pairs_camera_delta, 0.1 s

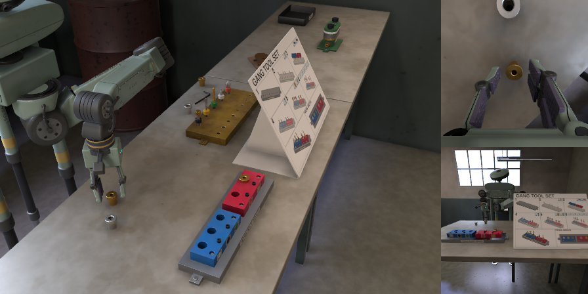R -283 114 1126, 1 83 56, -99 7 -7, 46. Base. Camera 767, -1 -83 -56

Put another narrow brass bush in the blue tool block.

position x=+0 y=+0 z=+0 grip=-40 | base forward=+0 left=+0 turn_left=+0.0
